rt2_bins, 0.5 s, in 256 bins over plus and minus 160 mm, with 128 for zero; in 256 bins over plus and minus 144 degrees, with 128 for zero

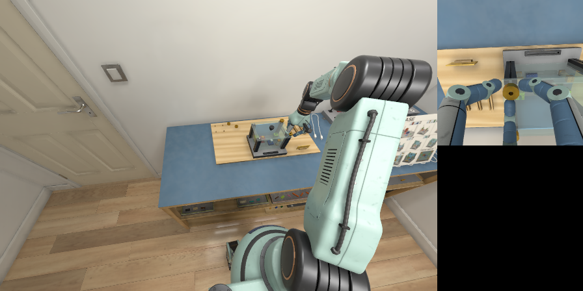R 517 -257 170, 0 0 -100, 53 85 0, 29, tips 0 -23 146, 19 11 147, -20 11 147. Base. Head -7 53. Camera 41 200 764, 60 -8 -80, -13 -99 0

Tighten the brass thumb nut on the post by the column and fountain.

0 128 128 128 128 128 181 202 128 128 128 128 128 128 128 128 128 128 128 128 128 128
